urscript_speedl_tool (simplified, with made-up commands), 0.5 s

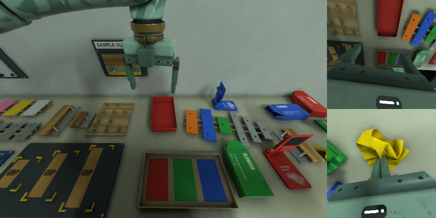R 652 388 141, 1 100 -2, -46 -1 -89, 4. L -31 181 276, 0 100 0, 99 0 -16, 110. Base. Camera 1237, 0 71 71, 100 0 0

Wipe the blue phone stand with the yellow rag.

right: speedl(in_tool([0.000, 0.001, -0.108, 0.00, 0.00, 0.00]), a=5)
right: rq_move(242)
left: speedl(in_tool([0.000, 0.000, 0.000, 0.00, 0.00, 0.00]), a=5)
left: rq_move(0)
set_base([0.000, 0.000, 0.000])
